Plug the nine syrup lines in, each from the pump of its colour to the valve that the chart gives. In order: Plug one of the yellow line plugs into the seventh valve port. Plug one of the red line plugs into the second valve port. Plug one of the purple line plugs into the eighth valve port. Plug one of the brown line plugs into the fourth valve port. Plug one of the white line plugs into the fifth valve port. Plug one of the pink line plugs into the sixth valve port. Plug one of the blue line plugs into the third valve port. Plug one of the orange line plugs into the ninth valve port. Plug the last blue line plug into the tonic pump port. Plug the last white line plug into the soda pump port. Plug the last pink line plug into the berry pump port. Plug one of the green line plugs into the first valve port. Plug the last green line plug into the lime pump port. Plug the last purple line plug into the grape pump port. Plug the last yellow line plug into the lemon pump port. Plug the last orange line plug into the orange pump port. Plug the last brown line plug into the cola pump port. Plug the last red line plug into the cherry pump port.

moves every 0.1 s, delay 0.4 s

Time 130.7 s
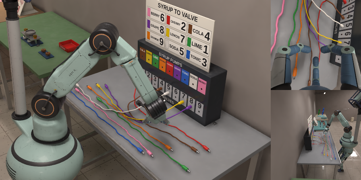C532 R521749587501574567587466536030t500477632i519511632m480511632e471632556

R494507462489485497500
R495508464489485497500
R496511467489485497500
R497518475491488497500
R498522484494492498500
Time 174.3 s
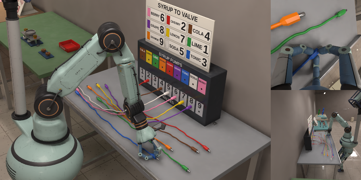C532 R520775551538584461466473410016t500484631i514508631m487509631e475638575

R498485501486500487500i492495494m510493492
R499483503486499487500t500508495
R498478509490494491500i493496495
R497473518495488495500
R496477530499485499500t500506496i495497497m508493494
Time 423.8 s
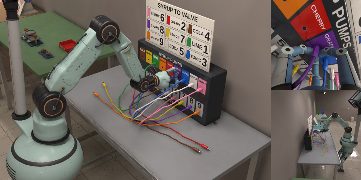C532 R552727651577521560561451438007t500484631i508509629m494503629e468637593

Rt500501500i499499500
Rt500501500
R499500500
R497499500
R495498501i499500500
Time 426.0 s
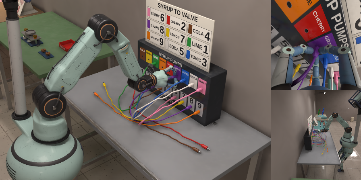C532 R549726651577521560561451438014t500485633i513508633m488507633e466636593

R504501503t500513492i482489486m515492487
R504501503t500513491i481488485m516491486
R505502504t500514490i479488483m518490485
R506502505
R507502506t500514491
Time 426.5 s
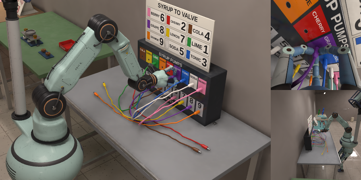C532 R550726651577521560561451438011t500486632i513508632m490506631e466636594

hold
hold
hold
hold
R502502501t500511493i484490488m514492489
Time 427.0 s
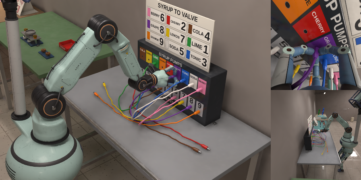C532 R550726652577520560561451438011t500487631i513508631m490506631e466636594

R500502500t500504498i494496497m505497497
R500502500t500499500i501500500m499500500
R500501500t500497500i502501500m497501500
R499496499t500495500i504502500m496502500
R497490498t500492500i507504500m491505500
R493484495t500492501i505503501m490505501
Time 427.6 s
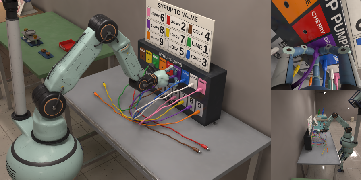C532 R550726652577520560561451438012t500486632i514508632m490506631e466636594

R489480492i502501501m493504501
R485477487t500499500m497502501
R479477487500499500500t500501500
R470482502497494503500
R463490520495488506500m501500500
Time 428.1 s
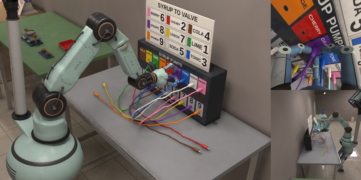C532 R548721650577521560561451438030t500477632i520512632m480511632e461631591

R460495529494486507500m501499500
R459497530493486506500
R458499530493485506500
R458499530493485506500
R459499530492485506500
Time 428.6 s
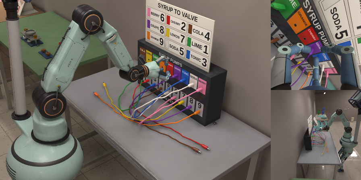C532 R533712652569528567571452448030t500477632i519511633m479512632e448621586

R459499531492485505500
R459499531492485505500
R458500531491485505500
R459502530491485504500
R460507530491485503500
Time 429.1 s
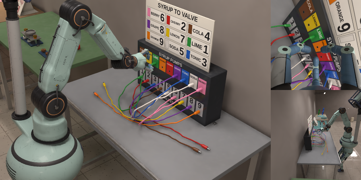C532 R510712668546544577586455475030t500477632i519511633m480511632e438617585

R462517529491485503500
R466526526491485503500
R470532524491485502500
R471536522491485501500
R472537521491486501500
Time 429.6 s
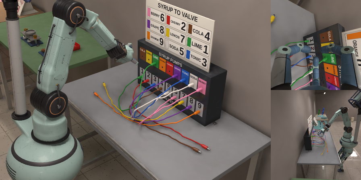C532 R487714685521559578591459506030t500477632i519511633m480511632e435617589

R472537521491486501500
R471538522491486500500
R472537522491486499500
R473537521491486499500
R475538518492486499500
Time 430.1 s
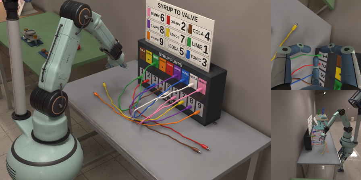C532 R470733697500573569586465537030t500477632i519511633m480511632e440625604

R482535513495490499500
R490531507497495499500
R495524503
R498518501
R500512500
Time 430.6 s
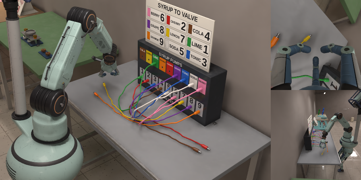C532 R455754707485583554573472563030t500477632i519511633m480511632e442639621

R501509500
R500505500
hold
hold
R500500500
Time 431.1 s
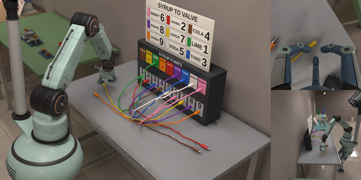C532 R453765708484584552571473565030t500477632i519511633m480511632e443644625

R500501500
R498505503500501500500
R496509505500502500500
R494511506500502500500
R495511506500502500500
R496510505
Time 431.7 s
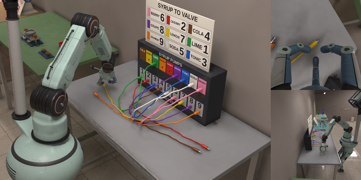C532 R453766708484584552571473565030t500477632i519511633m480511632e443645626

R497509503500501500500
R499507501
R500505500
R501504500
R500504500
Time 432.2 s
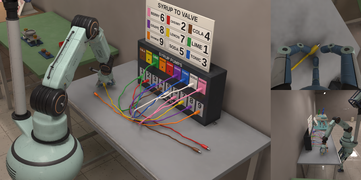C532 R450772711486584553573473563030t500477632i519511633m480511632e442649630

hold
hold
hold
R500502500t500504501i495497500m504498500
R500503500
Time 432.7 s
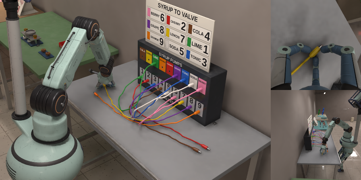C532 R450774711486584553573473562029t500477632i519511633m480511632e443651631

Rt500504500m504498500
R501504501t500504500m504498500
Rt500504500i499500499m504498500
R500505501i499500500m500499500
Rt500499500i498499499m501499499
Rt500501499i495497498m504497497
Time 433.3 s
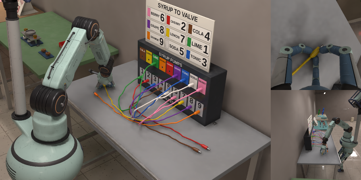C532 R450774711486584553573473562021t500482632i516509633m484509633e443651631

Rt500501498i494497497
hold
Ri495498498
Ri496498499
hold
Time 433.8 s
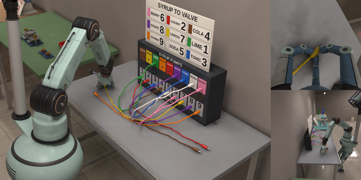C532 R450775711486584553573473562019t500484632i517509632m486509632e443651631

hold
R500498500503494501500i498499501m504497498
R500493499508488503500
R501488499511486504500t500502499
R501487499512488504500t500504498i498499499m504496497
R500488499514492506500t500505498i497498499m505496497
R500488498516496508500m506495496
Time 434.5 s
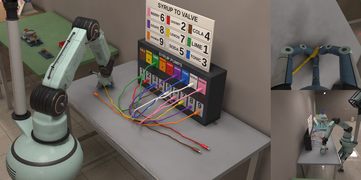C532 R450774711482582555570472566016t500484631i513508631m487508632e445651630

R501488498518500508500t500506497i497498499m506494495
R501486498517503507500i497498499m507493495
R498482495510509505500t500507496i497498499m508493494
R496478491503515502500m508492493
R493477486500518500500i499499500m507492494
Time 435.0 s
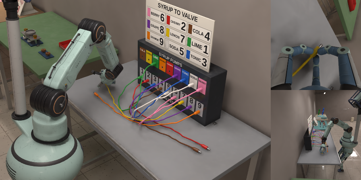C532 R449766711465562570564461566014t500484632i511506631m487509632e452653627

R491479481498518500500
R491480476497519500500
R491480473498519500500t500507495m508491493
R491479471498519500500t500508495i498498499m509490492
R493478471497519500500t500509493i496497498m510489490
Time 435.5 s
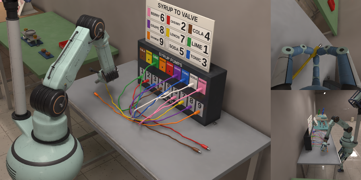C532 R448755707481552583579457545012t500484632i510506630m487509632e445641621

R497475471497519501500t500510493m510488490
R502473471497519501500
R510470474497519501500
R518468479497519501500i498498500
R527467486497519502500
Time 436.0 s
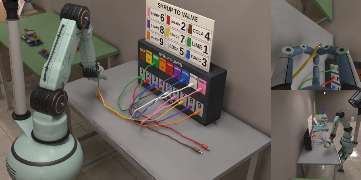C532 R445744692511556582589459517012t500484632i510505630m487508632e431625609

R534468493497518502500
R538471500497518502500i499499500m510487489
R542473505497517502500
R542476508497515502500
R544478510498515502500i500500501
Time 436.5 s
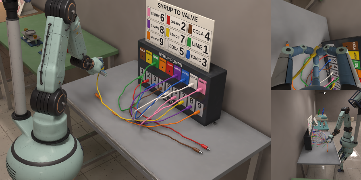C532 R455727680536560571591461487012t500484632i509504630m487508632e423614590

R545483512498515502500
R546490513498514502500
R546501514498513502500
R544511513498512502500t500510492i501500502
R534519510499507501500
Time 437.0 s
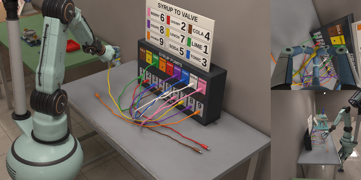C532 R479714682553565554585463463012t500484632i509504630m487508632e425615589

R523522508500503500500
R516518507
R512512507
R510508507t500507494i501501501m507491492
R508505506
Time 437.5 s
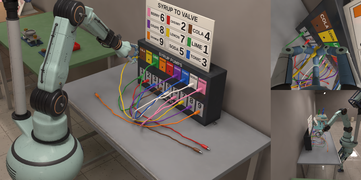C532 R501719688559569541578464448012t500484632i510505630m487508632e435622602

R506502505t500508494i501501501m508490492
R505501504
R504500503
R503500502
R502499501
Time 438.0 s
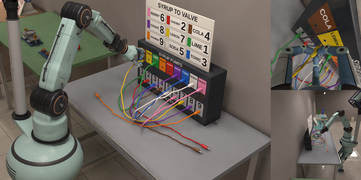C532 R507725692560569541577464448013t500484632i511505631m487508632e439626606

hold
hold
R500500500
hold
hold
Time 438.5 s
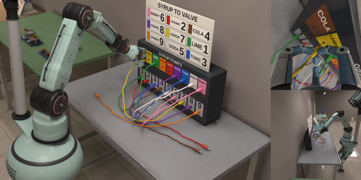C532 R508725693560569541577464448014t500484632i512506631m487508632e439627607

R503500501500499500500
R505501501499498501500
R506501501499497501500
R505501501
R504501501
R503501501
R503501501
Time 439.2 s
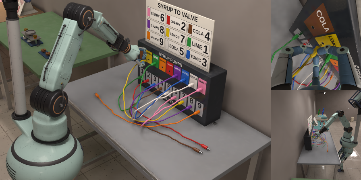C532 R510725693558570542579464450014t500484632i512506631m487508632e440627607

R503501502
R503500502
R503500502
hold
hold
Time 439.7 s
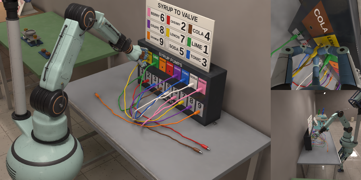C532 R512725694558570543579464451014t500484632i512506631m487508632e441628608

Rt500510493i499499500
Rt500509494i500499500
Rt500510493i499498499m509490491
R501499501i497497499m510489490
R502499502501500498500t500511493m511488490
R504500502503500496500t500510493
R504500502504500494500m510488490
R504500502505500493500
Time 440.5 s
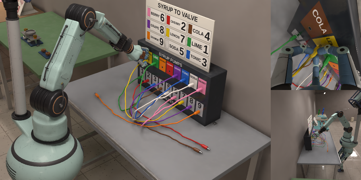C532 R513725694558570543579464451014t500484632i512506631m487508632e442629608

R503500502505500494500
R502500502503500496500i499500500
hold
hold
hold
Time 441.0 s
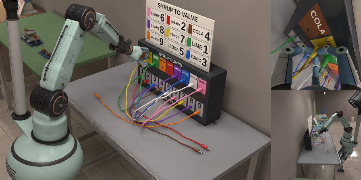C532 R514725695563561547576461449013t500484632i511504631m486507632e442629609

R501501501t500508495m509492493
R500502500t500503498m503497498
Rt500499500i501501500m499500500
R501503500501500499500t500496500i503502500m497501500
R501504499504501494500t500494500i505503500m495502500
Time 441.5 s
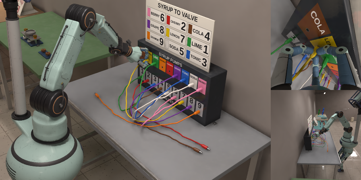C532 R514725695565559548575460448012t500484632i510504631m486507632e442629609

R500505498508501488500t500492501i509506501m493504500
R499504499511499485500i509506501m496503500
R498503501512499485500t500499500
R498504500511499485500i502502501
R499504500511499485500t500502500
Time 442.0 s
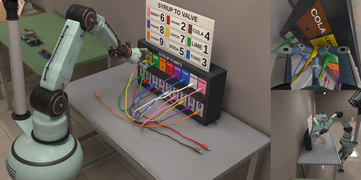C532 R514726695570550551571457445023t500478632i515507631m482510632e442631611

R499502500507500490500
R499501500503500496500i499500500
hold
hold
hold
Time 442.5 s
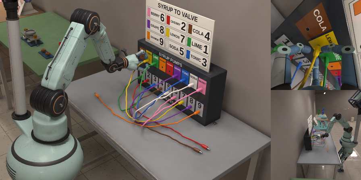C532 R513727696578522559561451438030t500477633i520512633m480511632e445638618

R501498500t500505500i496497500m504498500
R501497499
Ri496497500
Rt500504500i495498500m504498500
Ri495498500m504498500
Rt500504500i495498500m504498500
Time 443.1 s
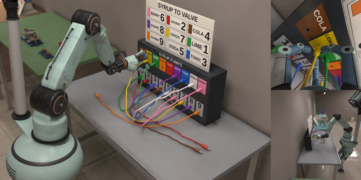C532 R513726696578521560561451437026t500480633i518510633m482511632e445638618

Rt500498500i498499500m504498501
Ri500500499m504497500
R502500501m504497500
R502500502t500502499i497498498m502499498
R503500503t500506497i493495496m505497496
